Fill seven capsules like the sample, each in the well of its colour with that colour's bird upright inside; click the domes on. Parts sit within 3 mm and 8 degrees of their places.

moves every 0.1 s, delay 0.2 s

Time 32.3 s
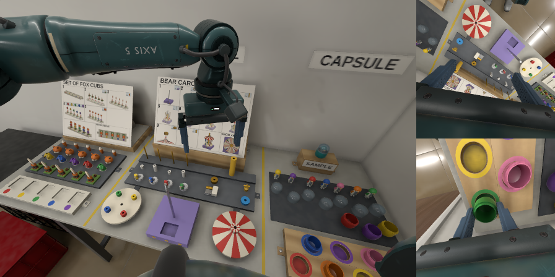C540 R629646274500600500522500598043e630522247 L501568327501600500402501482110e432512297 E490540

R501510500
R500506500
R500503500500501500514
hold
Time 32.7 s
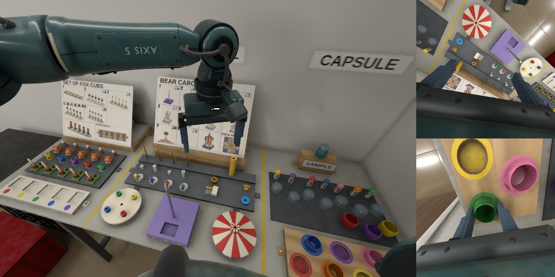C540 R629651274500600500522500598043e631526249 L501568327501600500402501482110e432512297 E490540

R500501500500500500500
hold
R500499500
hold
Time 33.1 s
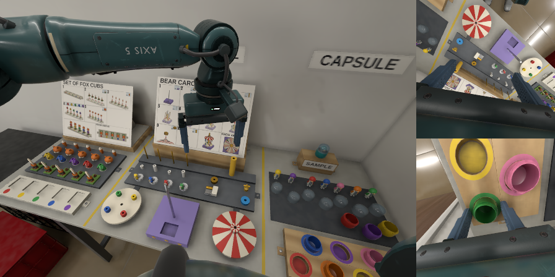C540 R629652274500600500522500597057e631526249 L501568327501600500402501482110e432512297 E490540

hold
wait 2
R500491500
R500482502e498488486
R499475509e497485484
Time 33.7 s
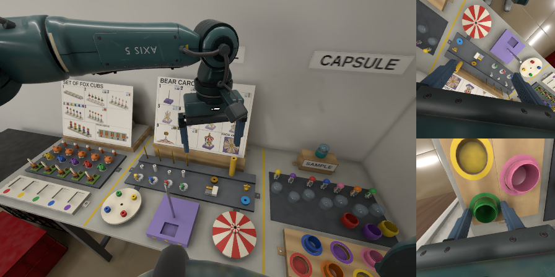C540 R629651274500600500522500597057e631525248 L501568327501600500402501482110e432512297 E490540

R497473518
R495480532
R493491545
R493500550
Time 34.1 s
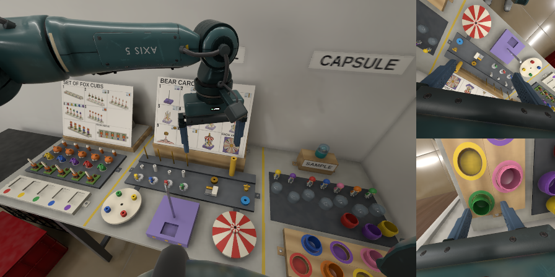C540 R629641280500600500522500597057e630520244 L501568327501600500402501482110e432513297 E490540

R493504550
R493506550
R493508548
R494508542
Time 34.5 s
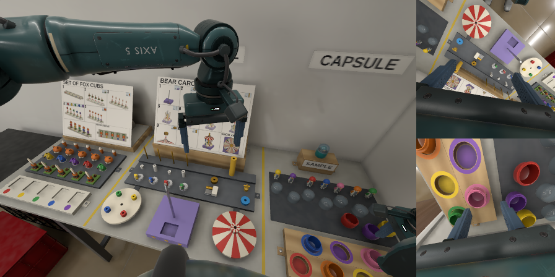C540 R625641302500600500522500597057e631532254 L501568327501600500402501482110e432512297 E490540

R495508534
R497508522
R498508513
R500505506
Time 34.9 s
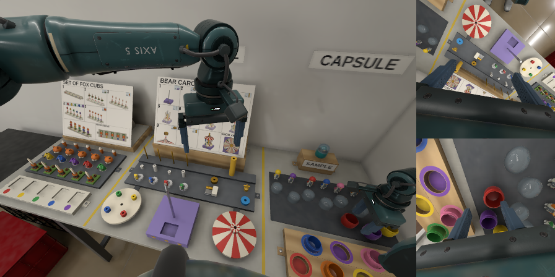C540 R623644319500600500522500597057e630542263 L501568327501600500402501483110e432512297 E490540

R500502502
hold
hold
hold
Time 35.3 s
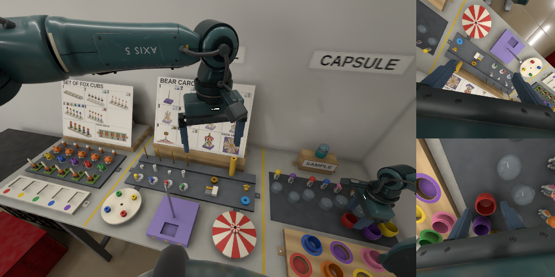C540 R622646321500600500522500598057e630544264 L501568327501600500402501482110e432512297 E490540

hold
R501500499
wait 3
R500506500
R500511500
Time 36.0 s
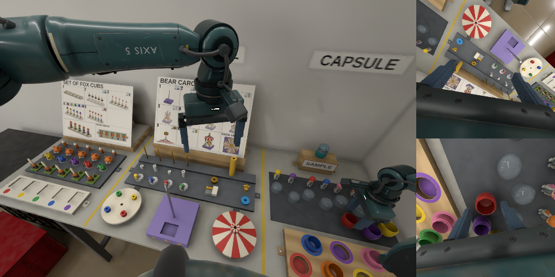C540 R623646321500600500522500598057e630543264 L501568327501600500402501482110e432513297 E490540

R500513500
R500511500
R500507500
R500505500500500500482
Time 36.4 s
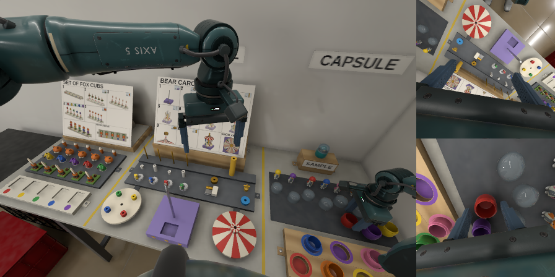C540 R623651321500600500522500598057e629546266 L501568327501600500402501482110e432512297 E490540

hold
hold
R500501500
hold
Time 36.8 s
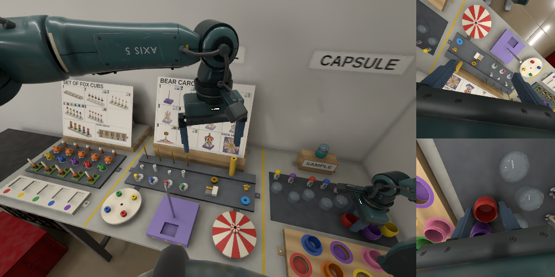C540 R623653321500600500522500598044e629547266 L501568327501600500402501482110e432512297 E490540

hold
R500501500500500500493
R500501500500500500504
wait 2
R499493500
R497484499
R490478494
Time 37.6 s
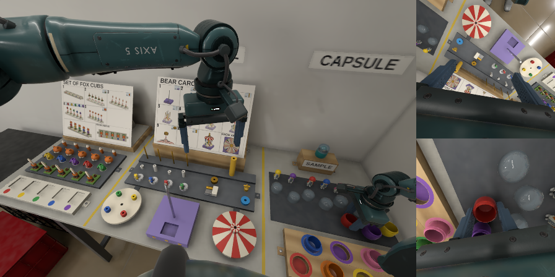C540 R623652321500600500522500598043e629546266 L501568327501600500402501482110e432513297 E490540

R481477488
R471482483
R464488479
R461492477
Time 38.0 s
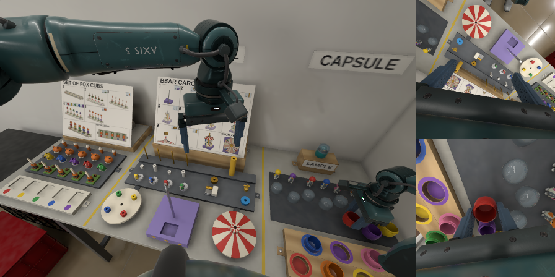C540 R616643317500600500522500598043e631540261 L501568327501600500402501482110e432513297 E490540

R460495477
R459497476500500500500
R459498476
R459498477500500500500
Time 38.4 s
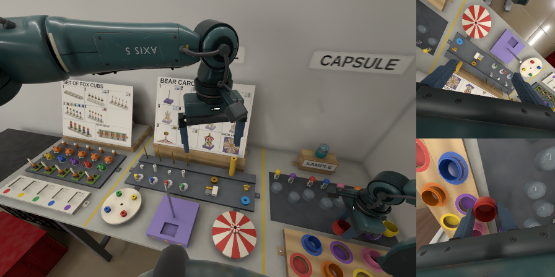C540 R599640307500600500522500597043e631537259 L501568327501600500402501482110e432513297 E490540

R459500477
R459502476
R460504477
R468509482
